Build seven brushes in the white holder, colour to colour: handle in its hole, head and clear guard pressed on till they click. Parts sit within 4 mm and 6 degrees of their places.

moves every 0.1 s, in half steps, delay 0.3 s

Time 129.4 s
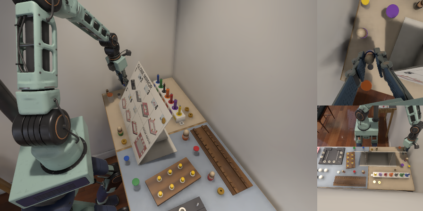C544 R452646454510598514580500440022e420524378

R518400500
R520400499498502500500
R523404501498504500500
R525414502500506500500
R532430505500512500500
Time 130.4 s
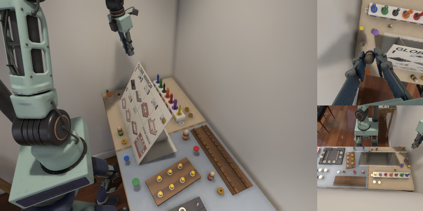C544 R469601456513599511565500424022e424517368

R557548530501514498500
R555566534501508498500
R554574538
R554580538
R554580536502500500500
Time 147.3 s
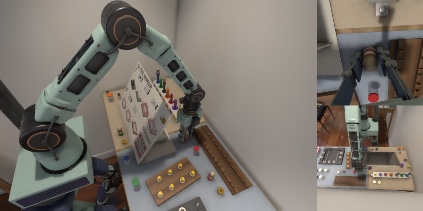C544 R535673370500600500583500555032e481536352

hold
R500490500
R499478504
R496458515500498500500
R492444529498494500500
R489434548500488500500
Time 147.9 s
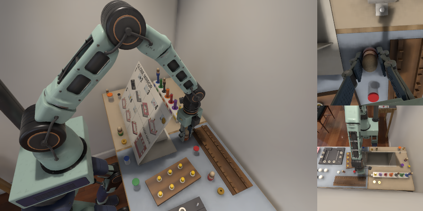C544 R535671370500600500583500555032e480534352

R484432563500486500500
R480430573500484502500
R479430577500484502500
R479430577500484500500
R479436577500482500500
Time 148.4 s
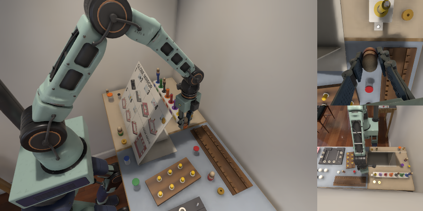C544 R532655382500600500578500563032e470527354

R478444581500482500500e477496524
R477458586500484500500e483504531
R476478590500484500500e494514536
R476494596502484501500e502522541
R475506601502484501500
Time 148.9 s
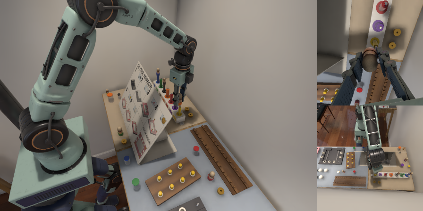C544 R526637404500600499567500575032e463525359

R472510599500484500500
R476514586500484498500
R482518570502486500500
R488518546502490500500
R493516524502494500500
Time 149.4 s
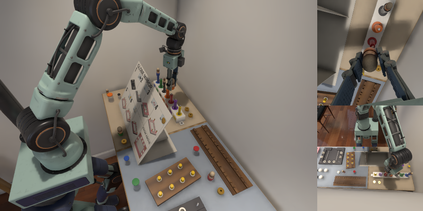C544 R518637431500600499554501584032e464533372

R498508509
hold
hold
hold
R500506500
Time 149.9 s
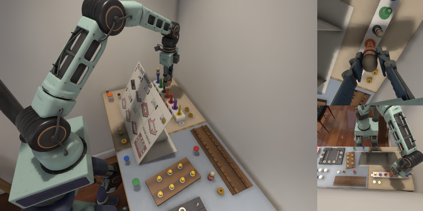C544 R515640439500600500549500587032e464537376

R500514500
R500522498
R501528498
R501528498
R500524500
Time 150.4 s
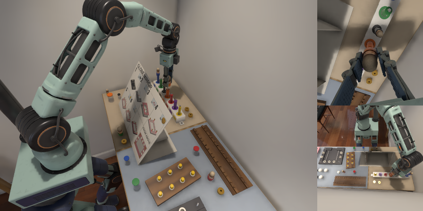C544 R516642439500600500549500587032e465538376

R500522500
R500520500
R500520500
R500518500
hold
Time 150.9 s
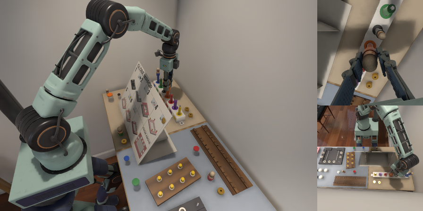C544 R516648439500600500549500587032e466540378

hold
R500508500
R500502500500500500512
R500500500
hold
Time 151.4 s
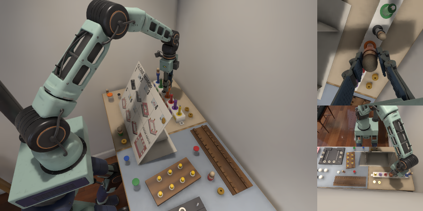C544 R516649439500600500549500587032e466540378

hold
R500496500
R500488500
R500476500
R500456500
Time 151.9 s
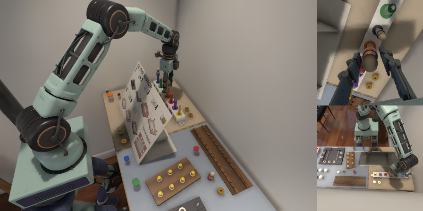C544 R516648439500600500549500587044e466540377

R500440500
R500424500
R496418501
R487416505500502502500
R471422509501502506500
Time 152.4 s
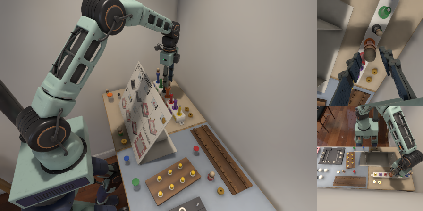C544 R516635439500600500549500587044e464535374

R454426515504504507500
R441428518504508507500e465472490
R429428523504510509500
R426432524507510511500
R421438523507510511500
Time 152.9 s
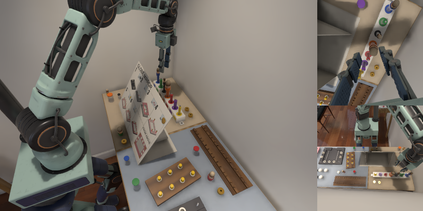C544 R506613442496600503552500585044e457528370

R419446522507512513500
R413468521510514514500
R412490517512514514500
R411518513509512512500
R414542510507510511500
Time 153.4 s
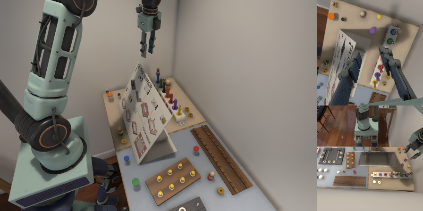C544 R481598448485598512562499578044e448520365

R422560509506508507500
R427570505505504505500
R429576505503502503500
R432580506503504503489
R430580507503504503500
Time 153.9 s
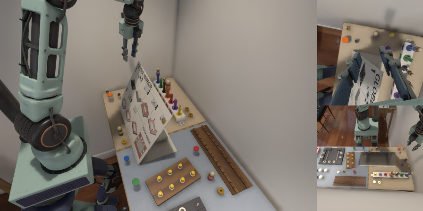C544 R461610450480596519568499573044e441516360

R429576505
R429576505503502503500
R431576504503504503500e488512528
R431578504503504503500
R432576506
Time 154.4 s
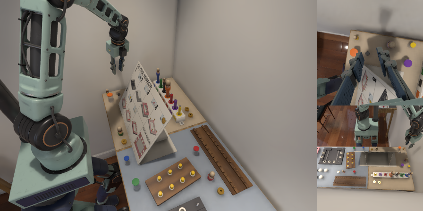C544 R441632451478595522570500571033e439517364

R440572506502502501500
R450564508502502501500
R467548508
R483530506
R494514501
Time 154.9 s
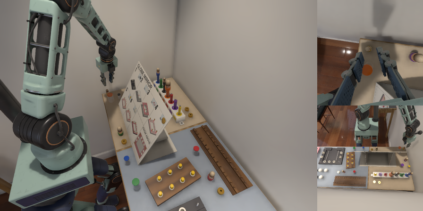C544 R424652453477594524572500569033e437523375

R498504500
hold
hold
R500510500
R502522501
R502542501500502502500
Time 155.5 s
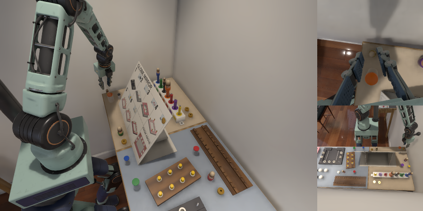C544 R421656454476594524572500569033e437525378

R500554502
R500554500
R500544500
R500528500
R500514500
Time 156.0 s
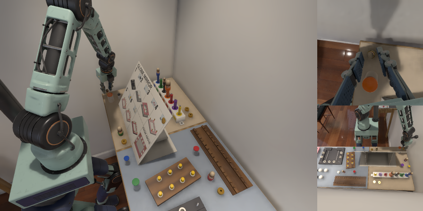C544 R422668454476594525573501569033e442532384

R500506500
R500502500
hold
R500498500500500500476
hold
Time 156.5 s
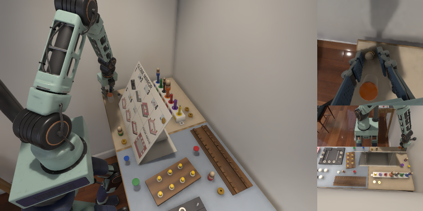C544 R422672454476594525573501569033e443534386

hold
hold
hold
hold
hold
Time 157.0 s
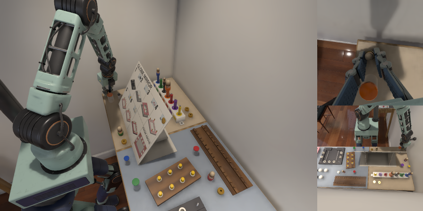C544 R422672454476594525573501569020e443534386

hold
R503492497
R507480494
R514460488
R521444485
R524432482
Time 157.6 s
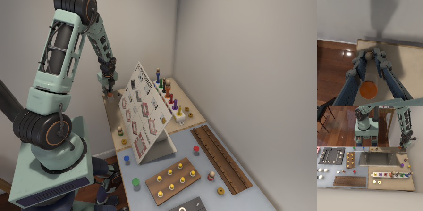C544 R422670453476594525573500569019e443533384

R528424479e483454446
R533420476500502500500
R541420474500504500500
R553418471498508500500
R558416469498512500500
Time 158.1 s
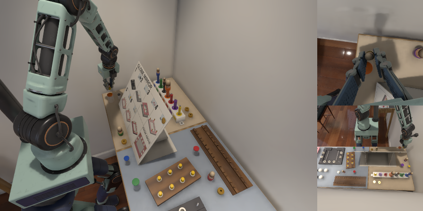C544 R430651448476594526573500568019e441521370

R564414466500514500500
R568414465500514500500
R568414465498514500500
R568414467498514500500
R566416468500514498500
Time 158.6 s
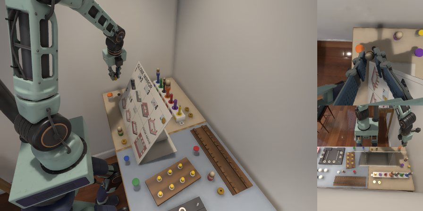C544 R446627439479594528580500560019e437511352

R568416467500514498500
R570420467500516500500
R574430468498518500500
R579448469498524500500
R584468472500528500500
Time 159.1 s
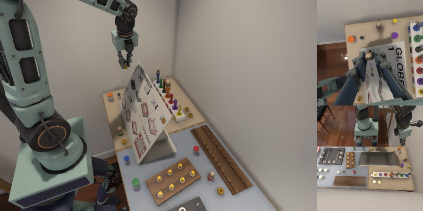C544 R467602429484594531589500546019e432507339

R588486473500530500500
R590502470500530500500
R585524469500526498500
R580544466500522498500
R575562463500516498500
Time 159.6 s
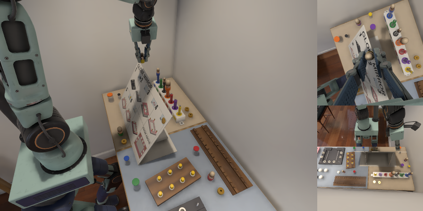C544 R489596422491594533597501523019e435508338

R573576460501510498500
R571582460501508498500
R571582460500508500500
R571582460498508499500e557526523
R569580461500508498500e556530519
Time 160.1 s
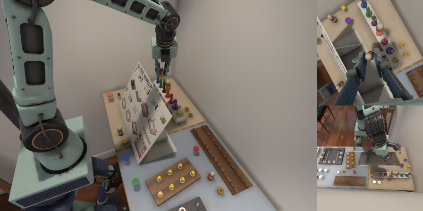C544 R510613412497594535600500510019e446511342

R559576465500508498500e555530514
R549568472500506498500e549528509
R531550482e536522506
R516532490500502498500e521514503
R507514496e509506502
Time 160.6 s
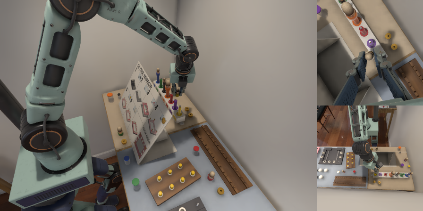C544 R527635403499594534600500503019e462520347

R502504500e500502502
Re500500502
hold
hold
R498506500
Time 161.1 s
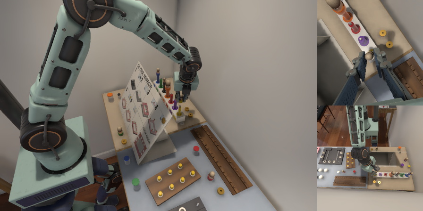C544 R530639401500594534600499502019e465521348

R498514500
R500524500
R500528500
R500528500
R500526500
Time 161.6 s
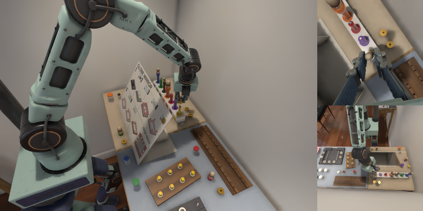C544 R529642402500594534600499502019e467522348

R500522500
R500520500
R498520500
R498518500
hold
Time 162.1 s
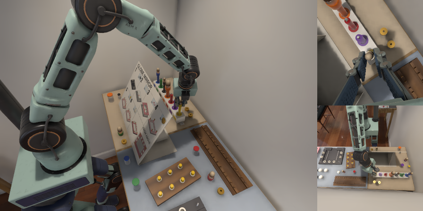C544 R530648402500594535600499502019e470525349

hold
R498508500
R498500500499500502512
hold
R502498501
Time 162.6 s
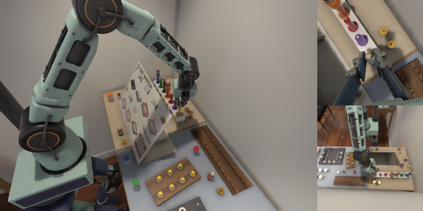C544 R530648402500594535600499502019e470525349

hold
R500496500500500500509
R498488500
R500474500
R500454500
